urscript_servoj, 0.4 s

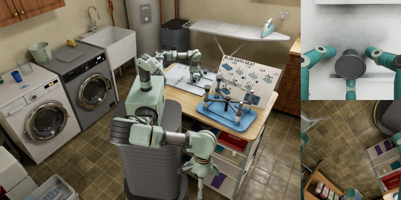R joints 2 134 -6 110 -75 89 74, 334 -455 1112, 0 0 -100, 0 100 0, 142, tips 0 -82 147, 71 41 147, -71 41 147. L joints 117 102 -119 93 -129 106 -38, 276 645 867, 0 0 -100, 100 6 0, 56, tips 0 36 147, 31 -18 147, -31 -18 147. Torso joints 329. Base. Camera 300 -960 1952, -20 75 -63, 98 19 -9
servoj([0.0426, 2.3337, -0.1093, 1.9141, -1.3009, 1.5488, 1.2958]) # right
rq_move(0) # right
set_thumb([0.000, -0.082, 0.147]) # right
set_index([0.071, 0.041, 0.147]) # right
set_middle([-0.071, 0.041, 0.147]) # right
servoj([2.0494, 1.7777, -2.0829, 1.6252, -2.2590, 1.8579, -0.6579]) # left
rq_move(155) # left
set_thumb([0.000, 0.036, 0.147]) # left
set_index([0.031, -0.018, 0.147]) # left
set_middle([-0.031, -0.018, 0.147]) # left
set_torso([0.329])
set_base([0.000, 0.000, 0.0000])

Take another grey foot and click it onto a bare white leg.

servoj([2.0489, 1.7773, -2.0817, 1.6269, -2.2594, 1.8596, -0.6565]) # left
rq_move(182) # left
set_thumb([0.000, 0.027, 0.147]) # left
set_index([0.025, -0.014, 0.147]) # left
set_middle([-0.024, -0.014, 0.147]) # left
set_base([0.000, 0.000, -0.0004])
